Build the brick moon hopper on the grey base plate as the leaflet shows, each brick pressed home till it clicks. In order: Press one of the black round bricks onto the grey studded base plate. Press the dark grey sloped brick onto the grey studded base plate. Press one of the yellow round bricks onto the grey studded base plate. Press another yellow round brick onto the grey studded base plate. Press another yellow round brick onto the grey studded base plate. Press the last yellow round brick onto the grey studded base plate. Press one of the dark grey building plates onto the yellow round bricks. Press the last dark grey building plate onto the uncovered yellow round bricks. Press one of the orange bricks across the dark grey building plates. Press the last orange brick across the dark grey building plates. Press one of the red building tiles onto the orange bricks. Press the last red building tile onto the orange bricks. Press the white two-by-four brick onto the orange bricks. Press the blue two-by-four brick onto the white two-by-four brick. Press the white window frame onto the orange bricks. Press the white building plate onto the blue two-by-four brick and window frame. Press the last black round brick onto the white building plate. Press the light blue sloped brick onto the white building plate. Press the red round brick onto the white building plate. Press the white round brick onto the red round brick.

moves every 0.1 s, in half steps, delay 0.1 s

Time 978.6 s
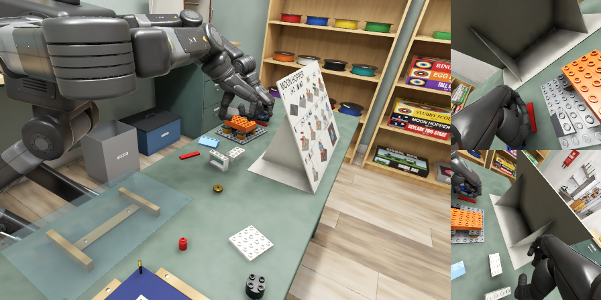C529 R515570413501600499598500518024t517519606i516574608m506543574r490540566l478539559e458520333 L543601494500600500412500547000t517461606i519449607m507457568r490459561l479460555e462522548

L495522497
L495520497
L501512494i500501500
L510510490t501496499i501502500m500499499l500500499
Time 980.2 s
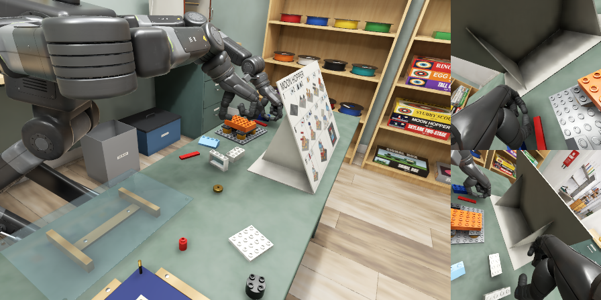C529 R515570413501600499598499518024t517519606i516574608m506543574r490540566l478539559e457520333 L552598490500600499412501547000t517464606i519444607m507456569r490459560l479460555e467523541

Lt500507501
Lt500503500r500500502l501501503
Lr500500502
L495496497r500500502
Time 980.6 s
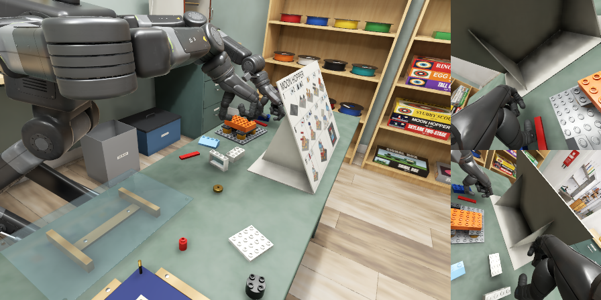C529 R515570413501600499598500518024t517519606i516574608m506543574r490540566l478539559e457520333 L552598490500600499412500547013t517473607i517433608m506457574r490460564l479462558e467523541

L495488497l500499501
L496474497502494500500
L495456497502486500500
L495452497500472500500
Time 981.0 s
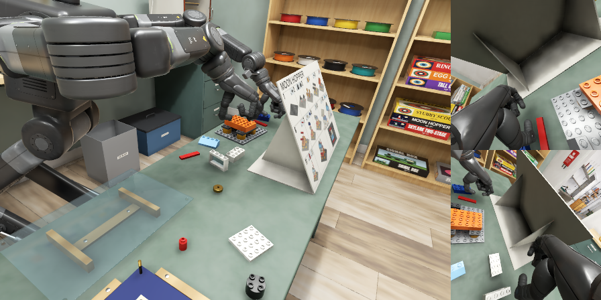C529 R515570413501600499598500518024t517519606i516574608m506543574r490540566l478539559e457520333 L552594490500600500411500545013t518473607i517433608m506457574r490460566l479461560e466522541

L495460497500456500500
L495478497500444500500
L495490497502436500500
L495498497500432500500e518500469
